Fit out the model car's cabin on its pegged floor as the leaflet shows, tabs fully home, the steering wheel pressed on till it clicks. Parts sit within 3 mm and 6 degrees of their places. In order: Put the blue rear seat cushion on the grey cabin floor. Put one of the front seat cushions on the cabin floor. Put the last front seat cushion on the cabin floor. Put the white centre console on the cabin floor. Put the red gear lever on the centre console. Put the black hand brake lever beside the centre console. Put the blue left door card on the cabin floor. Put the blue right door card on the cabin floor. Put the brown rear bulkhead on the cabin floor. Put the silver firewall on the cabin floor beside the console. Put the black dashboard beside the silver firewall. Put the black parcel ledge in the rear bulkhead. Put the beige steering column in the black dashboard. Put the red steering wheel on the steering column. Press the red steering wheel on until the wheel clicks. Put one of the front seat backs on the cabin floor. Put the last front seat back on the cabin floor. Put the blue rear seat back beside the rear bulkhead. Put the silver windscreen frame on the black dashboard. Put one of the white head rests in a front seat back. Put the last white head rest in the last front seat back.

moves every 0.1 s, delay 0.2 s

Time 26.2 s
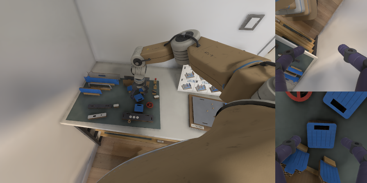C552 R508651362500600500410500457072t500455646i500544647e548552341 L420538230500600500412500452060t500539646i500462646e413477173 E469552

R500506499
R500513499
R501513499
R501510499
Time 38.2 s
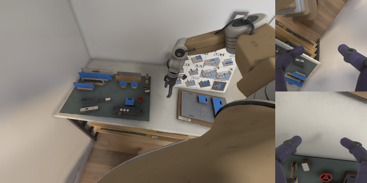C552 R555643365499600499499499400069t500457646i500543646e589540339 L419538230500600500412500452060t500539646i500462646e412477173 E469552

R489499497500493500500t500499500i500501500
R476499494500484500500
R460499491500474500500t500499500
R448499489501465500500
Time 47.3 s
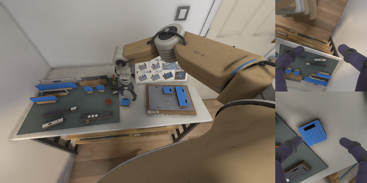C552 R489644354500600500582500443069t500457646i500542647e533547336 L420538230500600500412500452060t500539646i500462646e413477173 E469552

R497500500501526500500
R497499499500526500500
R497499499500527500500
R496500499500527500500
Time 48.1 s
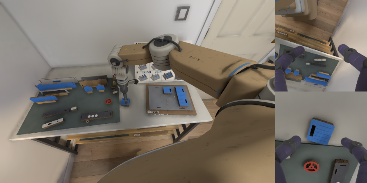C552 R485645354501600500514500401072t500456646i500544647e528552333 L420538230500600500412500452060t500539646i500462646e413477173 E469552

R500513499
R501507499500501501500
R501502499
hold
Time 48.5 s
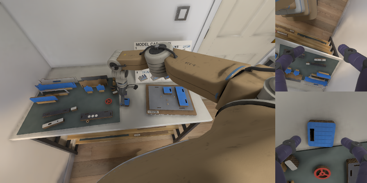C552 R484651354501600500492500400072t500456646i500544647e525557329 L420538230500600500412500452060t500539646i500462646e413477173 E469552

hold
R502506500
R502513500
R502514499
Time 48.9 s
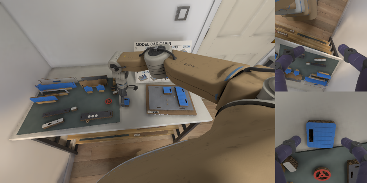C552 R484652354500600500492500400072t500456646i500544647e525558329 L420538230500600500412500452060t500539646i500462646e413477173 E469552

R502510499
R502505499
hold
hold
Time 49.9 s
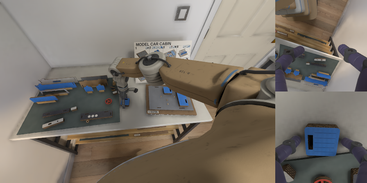C552 R484659355500600500492500400072t500456646i500544647e521562324 L420538230500600500412500452060t500539646i500462646e413477173 E469552

hold
Rt500505500i500495500
hold
Rt500505500i500495500
Rt500505500i500495500
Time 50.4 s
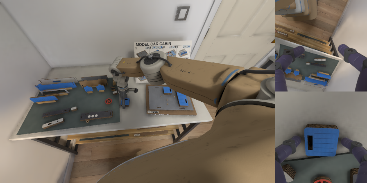C552 R485659355500600500492500400070t500456646i500543647e522562325 L420538230500600500412500452060t500539646i500462646e413477173 E469552

Rt500505500i500495500
Rt500505500i500495500
Rt500505500i500495500
Rt500502500i500495500
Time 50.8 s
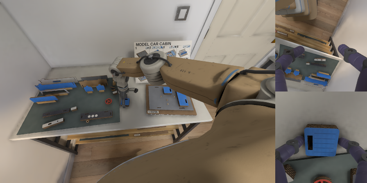C552 R485659355500600500492500400057t500463646i500537647e522562325 L420538230500600500412500452060t500539646i500462646e413477173 E469552

Rt500503499i500495499
Rt500506499i500490498
R502494498t500507499i500490498
R502487498t500508499i500489498
R502480499
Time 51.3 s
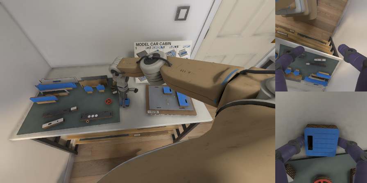C552 R485659355500600500492500400052t500466646i500534647e522562325 L420538230500600500412500452060t500539646i500462646e413477173 E469552

R502476499
R502478499
R502484499
R502491498
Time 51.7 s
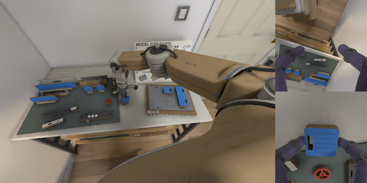C552 R484650355500600501492501400051t500466646i500534646e526558330 L420538230500600500412500452060t500539646i500462646e413477173 E469552

R502495498
hold
hold
hold
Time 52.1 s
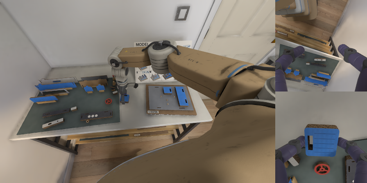C552 R485647354500600500492500400051t500466646i500534646e527555332 L420538230500600500412500452060t500539646i500462646e413477173 E469552

R512498498500507500500
R526497498500514500500
R542494498500523500500
R553493498500530500500e555495520
R560492497499535500500e560488517
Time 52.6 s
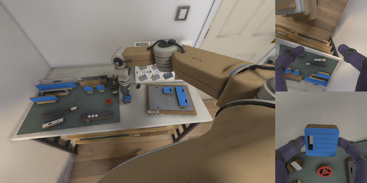C552 R490647354500600500482500402051t500466646i500534646e535555335 L420538230500600500412500452060t500539646i500462646e413477173 E469552

R563492496499537500500e562486511
R563492496499537500500e559488505
R563492496498536500500
R563492496498536500500
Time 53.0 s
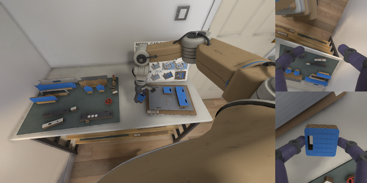C552 R514644353500600501437501422051t500466646i500534646e560552342 L420538230500600500412500452060t500539646i500462646e413477173 E469552

R561492496499536500500
R559493496499535499500
R553496497499531499500
R540507498499524500500
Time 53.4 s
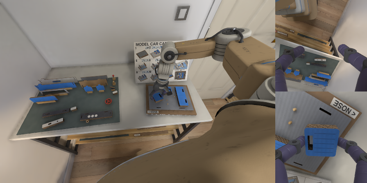C552 R541641351499600500406499467051t500466646i500534646e587549339 L419537230500600500412500452060t500539646i500462646e412477173 E469552

R523518498499514500500
R510518499500506499500
R503513499
R499506498
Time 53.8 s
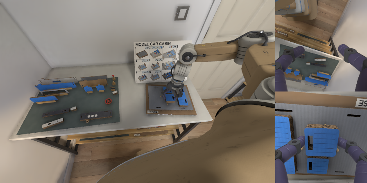C552 R558644351499600499400500502051t500466646i500534646e600549333 L419537230500600500412500452060t500539646i500462646e412477173 E469552

hold
hold
hold
hold
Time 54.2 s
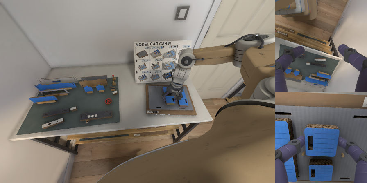C552 R559648350500600499400500504051t500466646i500534646e600551332 L419537230500600500412500452060t500539646i500462646e412477173 E469552

hold
R499499499
R498499499
R498498499
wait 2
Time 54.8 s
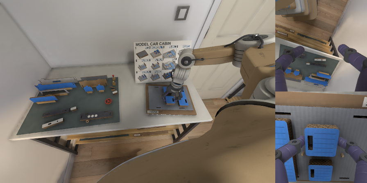C552 R558648350500600499400500504051t500466646i500534646e600551333 L419537230500600500412500452060t500539646i500462646e412477173 E469552

R500499499
hold
R500500499
R500501499
R500502499
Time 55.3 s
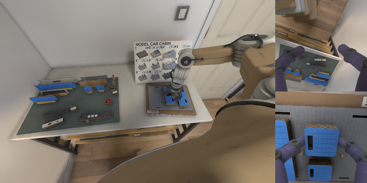C552 R558648350500600499400500504051t500466646i500534646e599551333 L419537230500600500412500452060t500539646i500462646e412477173 E469552

R500502499
R500502499
R500503499
R500503499
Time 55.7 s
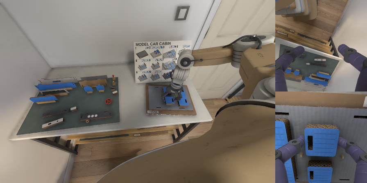C552 R558650351500600499400500504051t500466646i500534646e599552333 L419537230500600500412500452060t500539646i500462646e412477173 E469552

R500503499
R500503499
R500502499
R500498499
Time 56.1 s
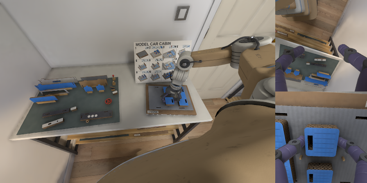C552 R558652351500600499400500504051t500466646i500534646e599553333 L419537230500600500412500452060t500539646i500462646e412477173 E469552

hold
hold
R500499499
hold
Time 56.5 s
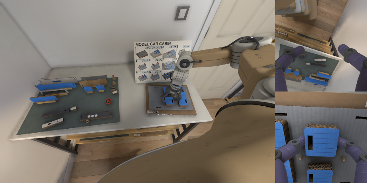C552 R558652351500600499400500504051t500466646i500534646e599553333 L419537230500600500412500452060t500539646i500462646e412477173 E469552

hold
Rt500506499i500492499
Rt500502500i500497500
Rt500499500i500501500
Rt500497500i500503500
Rt500495500i500505500
Rt500491500i500509500
Rt500493500i500506500
Rt500496500
R500497499
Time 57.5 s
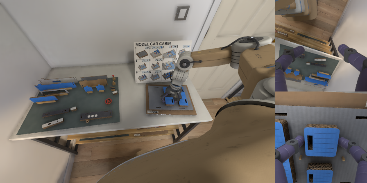C552 R558652351500600499400500504062t500461646i500539647e599553333 L419537230500600500412500452060t500539646i500462646e412477173 E469552

R500490499
R500483499
R500478499
R500475499
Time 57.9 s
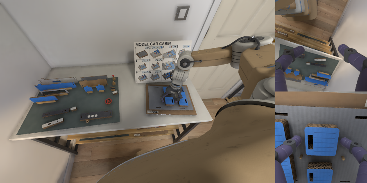C552 R558650351500600499400500504069t500457646i500542647e599552333 L419537230500600500412500452060t500539646i500462646e412477173 E469552

R500481499
R500487499
R500493499
hold
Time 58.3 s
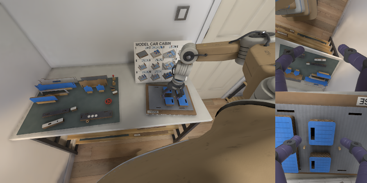C552 R558641351500600499400500504069t500457646i500542647e601548332 L419537230500600500412500452060t500539646i500462646e412477173 E469552

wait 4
R500498498
hold
hold
R500499499
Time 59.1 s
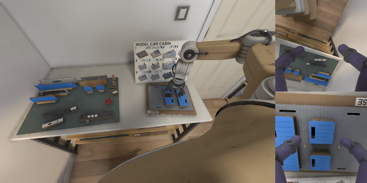C552 R558640350500600499400500504069t500457646i500542647e601548332 L419537230500600500412500452060t500539646i500462646e412477173 E469552

hold
B502502503
B507509514
B515519529
B522528542
B528535553
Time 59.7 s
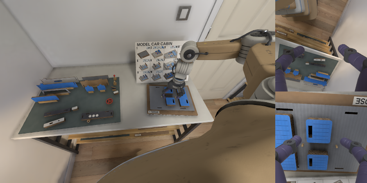C552 R557640351500600499400500504069t500457646i500542647e600548332 L419537230499600500412500452060t500539646i500462646e411477173 E469552

B532541562
B535546568
B536548571
B535547570
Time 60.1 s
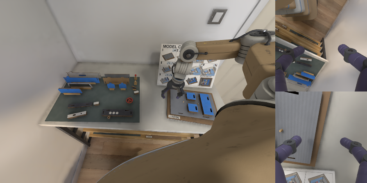C552 R557640350500600499400500504069t500457646i500542647e600548332 L419538230500600500412500452060t500539646i500462646e412477173 E469552

B533542564
B530538558
B524531546
B518522534
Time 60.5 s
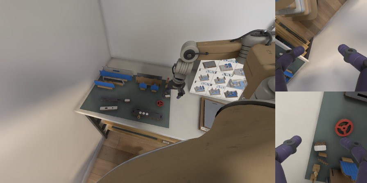C552 R558640350500600499400500504069t500457646i500542647e602548332 L420538230500600500412500452060t500539646i500462646e413477172 E469552

B510512518
hold
hold
hold
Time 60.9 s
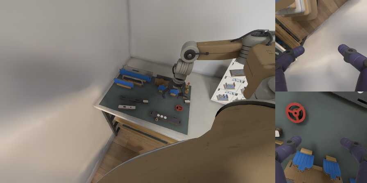C552 R559640350501600499400501504069t500457646i500542647e604548332 L420538230500600500412500452060t500539646i500462646e414477172 E469552

hold
hold
hold
hold
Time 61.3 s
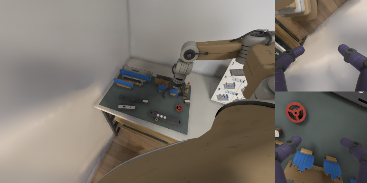C552 R558640350500600499400500504069t500457646i500542647e601548332 L419537230500600500412500452060t500539646i500462646e412477173 E469552

hold
R490500497500493500500t500512500i500488500
R476501496500483500500
R460502494500472500500t500512500i500488500
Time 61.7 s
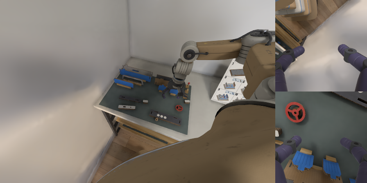C552 R558640350500600499400500504069t500457646i500542647e601548332 L419537230500600500412500452060t500539646i500462646e412477173 E469552

R448503492500464500500t500503499i500496499e455502519
R442503490501460500500t500506498i500491498e448500518
R440502490501458501500t500502500i500498500e443501514
R441503490500458500500t500505499i500494499e442503508
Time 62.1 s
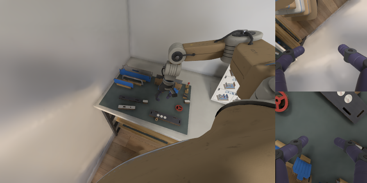C552 R543642348501600499406500466045t500469646i500530647e588550338 L419537230500600500412500452060t500539646i500462646e412477173 E469552

R442504491500458500500t500500501i500500501e442503503
R444504491501460501500t500504499i500494499e444501499
R449504492501464501500t500499501i500501501
R461508493500472500500i500502501
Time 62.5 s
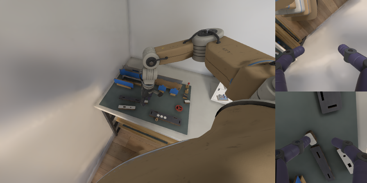C552 R516644345501600499446500416036t500473645i500526646e563551342 L419538230500600500412500452060t500539646i500462646e412477173 E469552

R471513495500479501500
R486514497501489501500
R496512499501496501500
R501506500
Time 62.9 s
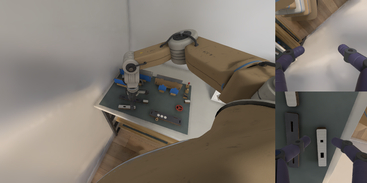C552 R498648343501600499487499401037t500473646i500526647e544552340 L420537230500600500412500452060t500539646i500462646e413477173 E469552

hold
hold
R501506499
R501512499
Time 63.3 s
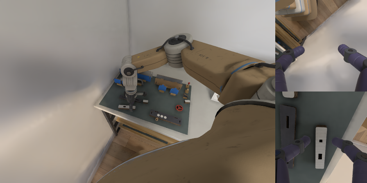C552 R497651343500600500491500400038t500472646i500527647e542554339 L420537230500600500412500452060t500539646i500462646e413477173 E469552

R501512499
R501509499
R501505499
hold
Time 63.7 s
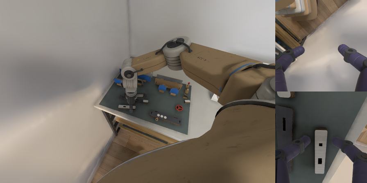C552 R497656343500600500490500400038t500472646i500527647e541557338 L420537230500600500412500452060t500539646i500462646e413477173 E469552

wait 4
R501498500
hold
hold
hold
Rt500505500i500495500
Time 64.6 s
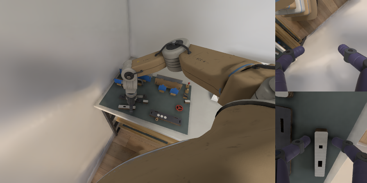C552 R497657343500600500490500400038t500472646i500527647e541557337 L420537230500600500412500452060t500539646i500462646e413477173 E469552

hold
Rt500506500i500495500
Rt500506500i500494500
Rt500505500i500495500
Rt500505500i500495500
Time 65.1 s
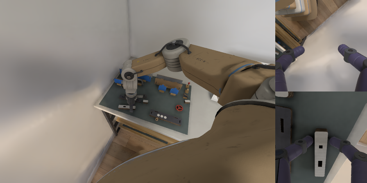C552 R497657343500600500490500400027t500478646i500522647e541557337 L420537230500600500412500452060t500539646i500462646e413477173 E469552

Rt500505500i500494500
Rt500502499i500498499
Rt500504498i500493497
Rt500507497i500489496
R502495500
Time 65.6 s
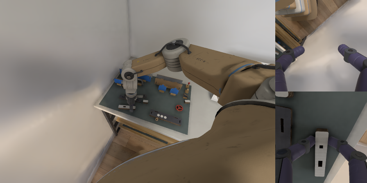C552 R497657343500600500490500400019t500483647i500518647e541557337 L420537230500600500412500452060t500539646i500462646e413477173 E469552

R502487500
R501479499
R500475499
R501477499
